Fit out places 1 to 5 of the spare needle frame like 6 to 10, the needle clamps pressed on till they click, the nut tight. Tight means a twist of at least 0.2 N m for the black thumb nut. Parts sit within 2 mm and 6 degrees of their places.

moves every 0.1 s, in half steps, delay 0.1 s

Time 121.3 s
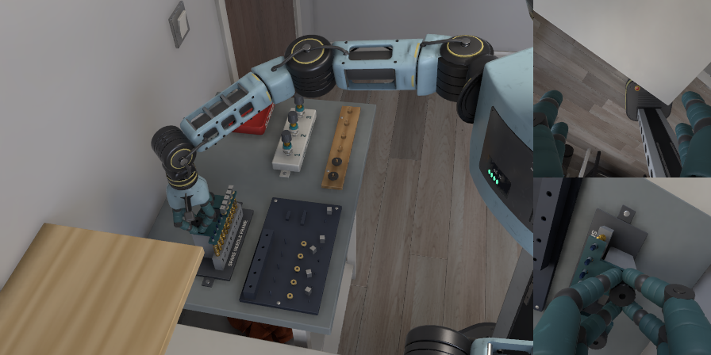C546 R436741446500600500401500486000t518494631i519507631m481507631r481493631e504671480 L528697314500600500464500593112t519566631i519434631m481434631r481566631e602626299

R502498502500624500500t500526483i500464472m500463472r500536472
R504498501500630500500
R504498501500630502500
R504498501500630502500m500466473
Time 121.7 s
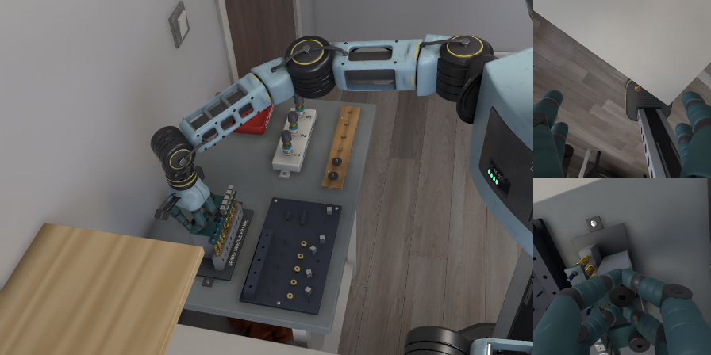C546 R436741446501600500419500559000t519497630i519504630m481504630r481497630e504671480 L528697314500600500464500593112t519566631i519434631m481434631r481566631e602626299

R502496502500630502500i500467474
R502496502500632500500r500533474e498492490
R504496501500632500500
R504496501500630500500
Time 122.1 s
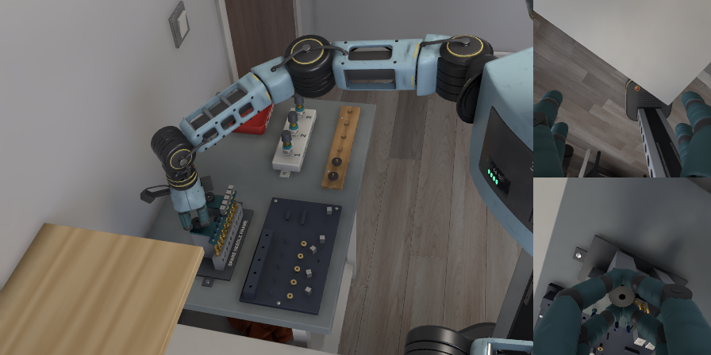C546 R436741446501600500487500599000t519497630i519503630m481504630r481497630e504671480 L528697314500600500464500593112t519566631i519434631m481434631r481566631e602626299

R504496501500630500500
R504496501500630500500
R504496501500632502500
R504498501500630502500
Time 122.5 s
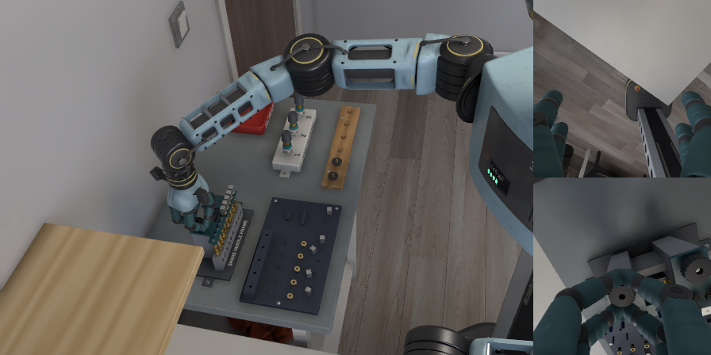C546 R436741446501600500563500577000t519497630i519504630m481504630r481497630e503670480 L528697314500600500464500593112t519566631i519434631m481434631r481566631e602626299

R504496501500630500500r500533473
R504496501500630500500
R504498501500632500500i500466473
R504496501500632500500
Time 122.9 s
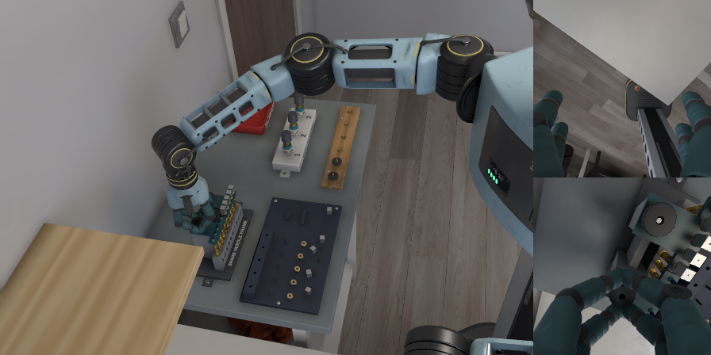C546 R436741446500600500600500507000t519497629i519504630m481504630r481497630e504670481 L528697314500600500464500593112t519566631i519434631m481434631r481566631e602626299

R504496501500630500500
R504496501500630500500e494494489
R504496501500630500500
R504496501500630500500
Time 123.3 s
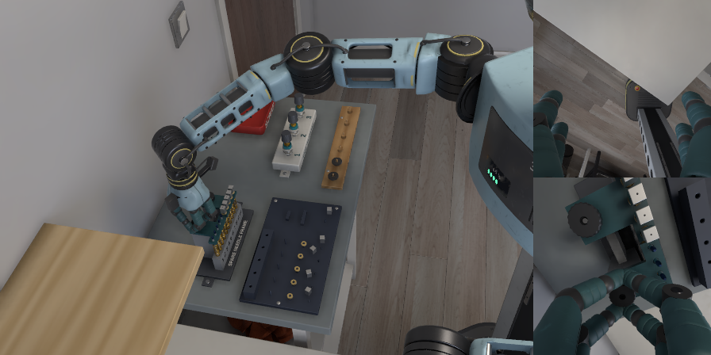C546 R436741446500600500573500432000t519498629i519504630m481504630r481497630e504670481 L528697314500600500464500593112t519566631i519434631m481434631r481566631e602626299

R504496499500630500500
R504496499500630500500
R504496499500632500500
R504496499498632500500
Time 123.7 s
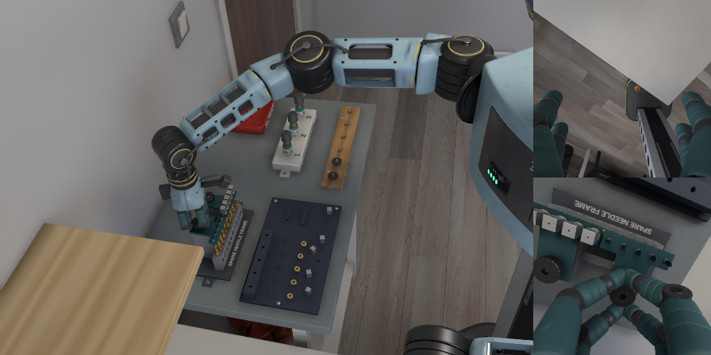C546 R436741446500600500501500400000t519498629i519505631m481504630r481498630e503669480 L528697314500600500464500593112t519566631i519434631m481434631r481566631e602626299

R504496499498632500500
R504496499500606500500
R504496499500562500500i500464471m500465472
Rr500532474
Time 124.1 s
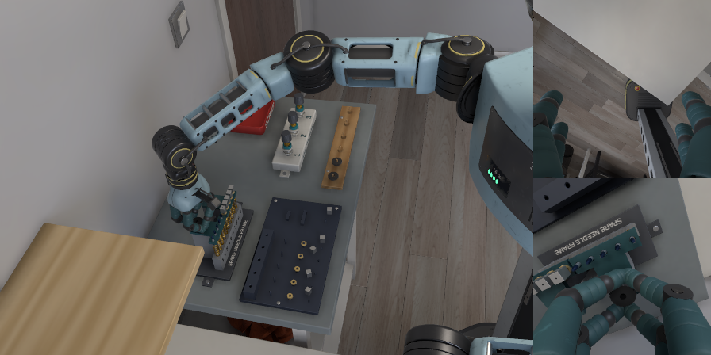C546 R436741446500600500433500426000t519498629i519506631m481505631r481498629e503669480 L528697314500600500464500593112t519566631i519434631m481434631r481566631e602626299

Rt500517489i500469478m500471479r500526481
Rt500515491i500472481m500474482r500523484
Rm500473482
R502498500500498500500t499513493i500475484m500476485r500520487
R502498500500494500500t499503498i500487492m500489493r500508495
R504498499500468500500t499492501i500502498m500504498r500494500
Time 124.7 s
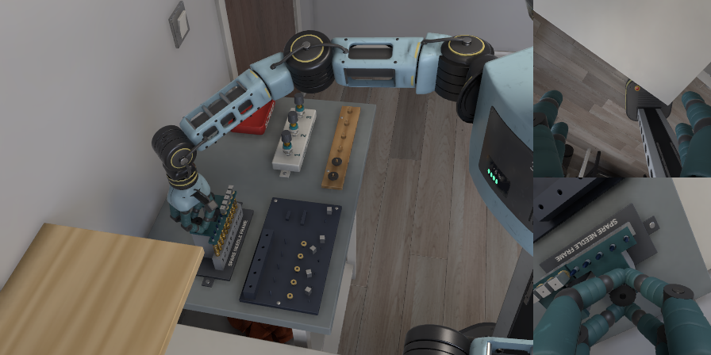C546 R436741446500600500430500429000t519498629i519507632m481505631r481497629e503669480 L528697314500600500464500593112t519566631i519434631m481434631r481566631e602626299

R504496499500426500500t500488502i500508500m500510501r500488502
R504496501500392500500t500490502r500489502
R504498501500374500500t500493502m500509502r500491502
R502498502500368502500t500498500m500504500r500496500e499500496
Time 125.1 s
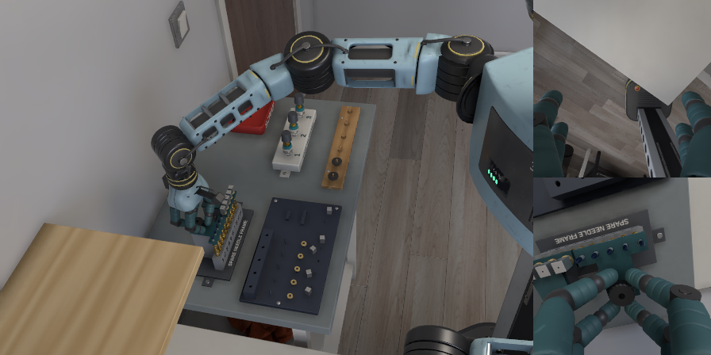C546 R436741446500600500461500408009t519487631i519512631m481512631r481488631e503669480 L528697314500600500464500593112t519566631i519434631m481434631r481566631e602626299

R502498502500366502500i500501500m500501500r500499500
R502498500500368500500
R502500500500368500500
R502500500500368500500
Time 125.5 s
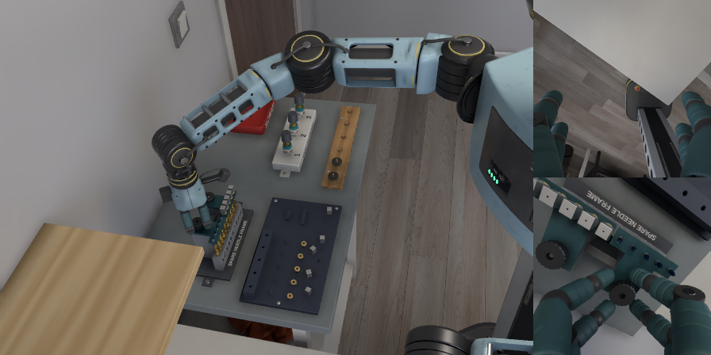C546 R436741446500600500541500409014t519485631i519515631m481515631r481485631e503669480 L528697314500600500464500593112t519566631i519434631m481434631r481566631e602626299

R502498502500366500500
R504498501500366500500
R504498501500366500500
R504498501500368500500
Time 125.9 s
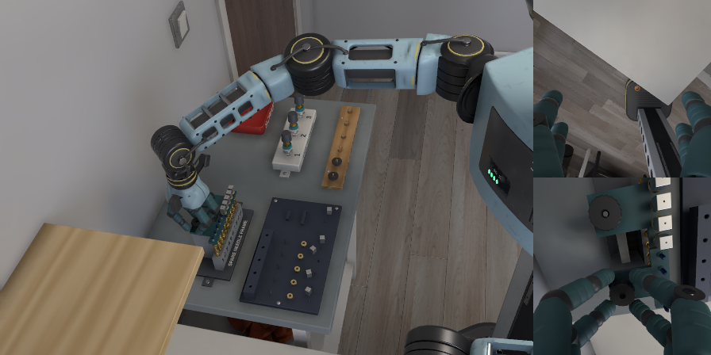C546 R436741446501600500595499469014t519485631i519515631m481515631r481485631e503670480 L528697314500600500464500593112t519566631i519434631m481434631r481566631e602626299

R502498500500368502500
R502498500500368502500
R502498500500368500500
R504498501500368500500e499498496
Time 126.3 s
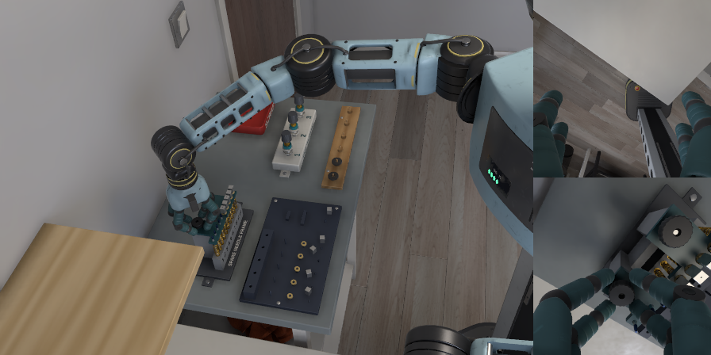C546 R436741446500600500587500549014t519485631i519515631m481515631r481485631e504671480 L528697314500600500464500593112t519566631i519434631m481434631r481566631e602626299

R504498501500366500500
R502498502498366500500
R502498502500368500500
R502500502500368500500
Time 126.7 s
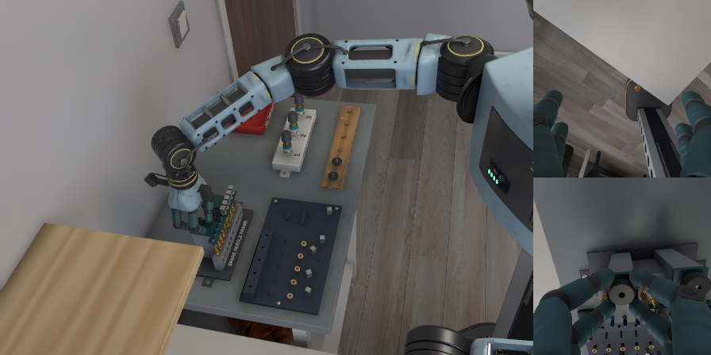C546 R436741446500600500522500598014t519485631i519515631m481515631r481485631e504670480 L528697314500600500464500593112t519566631i519434631m481434631r481566631e602626299

R502498500500368500500
R502498500500368500500
R504498499500366500500
R504500501500366500500
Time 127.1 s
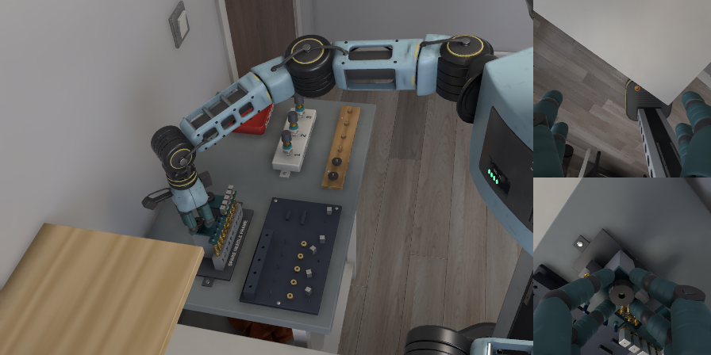C546 R436741446500600501443500582014t519485631i519515631m481515631r481485631e504671480 L528697314500600500464500593112t519566631i519434631m481434631r481566631e602626299

R504500501500368500500
R502498502500368500500
R502498502500368500500
R502498502500392500500
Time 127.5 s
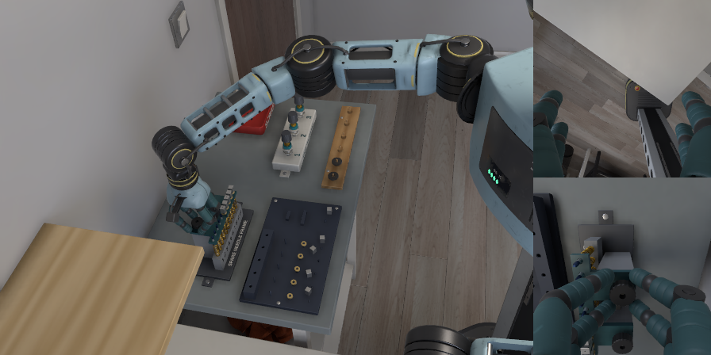C546 R436741446500600500401499513014t519485631i519515631m481515631r481485631e504672481 L528697314500600500464500593112t519566631i519434631m481434631r481566631e602626299

R504498499500436500500
hold
hold
hold
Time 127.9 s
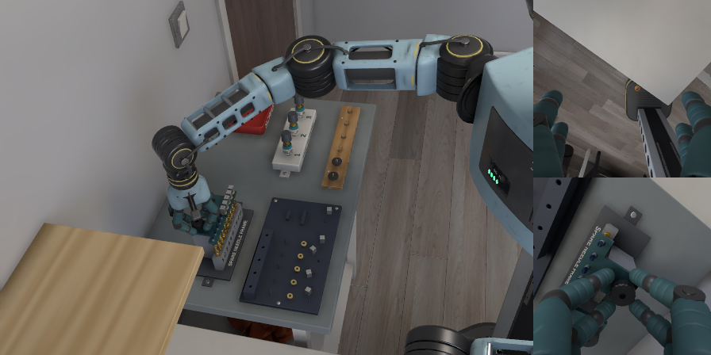C546 R436741446499600500406500465014t519485631i519515631m481515631r481485631e504672481 L528697314500600500464500593112t519566631i519434631m481434631r481566631e602626299

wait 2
R502498502500502500500t500504500i500495500m500495500r500505500
R502498502500506500500
R502498502500508500500t500504500i500495500m500495500r500505500e496492491
R502500502500510500500t500504500i500494500m500494500r500505500e496494491
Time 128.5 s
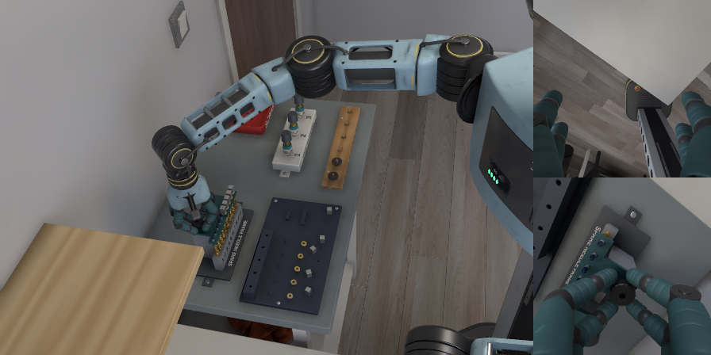C546 R436741446500600500406500467007t519488631i519511631m481511631r481489631e504672481 L528697314500600500464500593112t519566631i519434631m481434631r481566631e602626299

R502498500500514500500t500504500i500494500m500495500r500505500
R504500499500528500500t500505500i500495500m500495500r500505500
R504498501500562500500t500505500
R504498501500596500500t500509496i500484492m500484492r500515493
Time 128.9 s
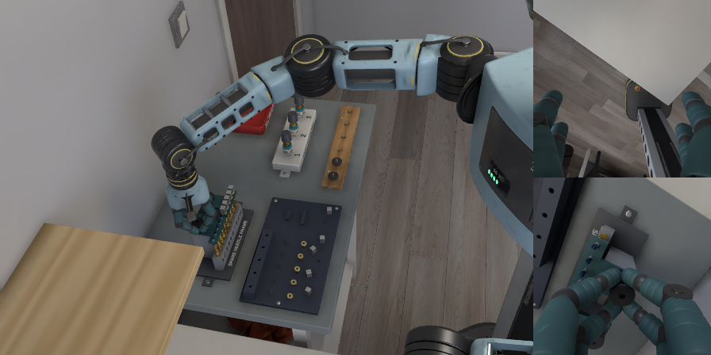C546 R436741446500600500402500480000t519493631i519507632m481507632r481493631e504671480 L528697314500600500464500593112t519566631i519434631m481434631r481566631e602626299

R502498502500620500500t500519489i500470480m500469480r500529481
R502498502500628500500t500526482i500461469m500461469r500537470
R502498502500630500500t500525484r500536471
R504498501500630502500i500463470
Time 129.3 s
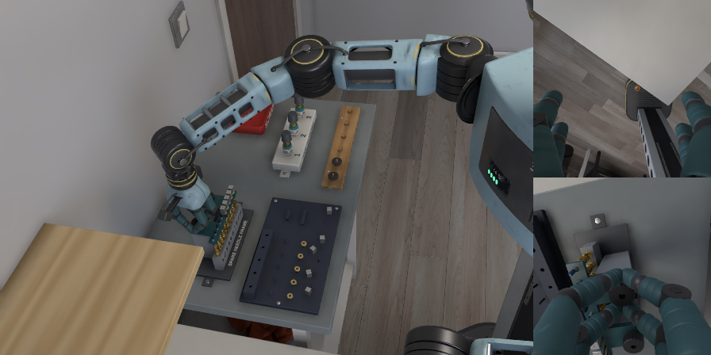C546 R436741446501600500413500550000t519496630i519505631m481505631r481496631e504671480 L528697314500600500464500593112t519566631i519434631m481434631r481566631e602626299

R504498501500630502500
R504498501500630500500
R502498502500630500500
R504498499500630500500
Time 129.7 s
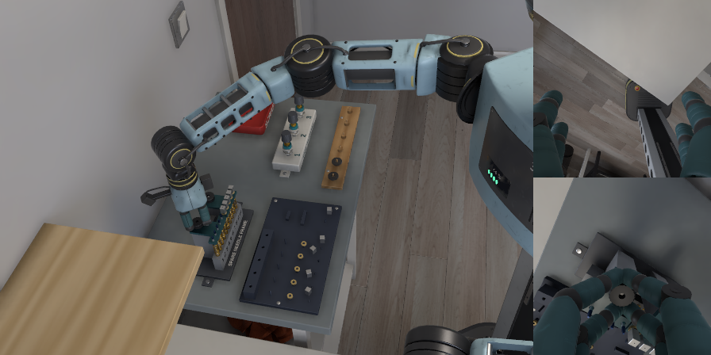C546 R436741446500600500477500597000t519496630i519505631m481505631r481496631e504671480 L528697314500600500464500593112t519566631i519434631m481434631r481566631e602626299

R504496499500630500500
R504498501500632500500e496494493
R504498501500632500500
R504496501500630500500
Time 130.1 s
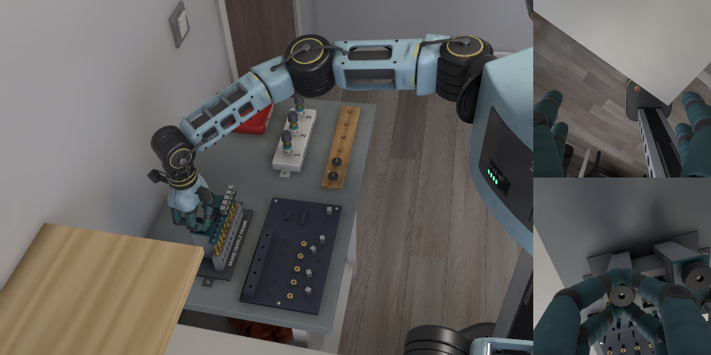C546 R436741446501600500555500583000t519496630i519505631m481505631r481496631e504671480 L528697314500600500464500593112t519566631i519434631m481434631r481566631e602626299

R504496501500630500500
R502498502500630500500
R502498500502630500500
R504496501502630500500
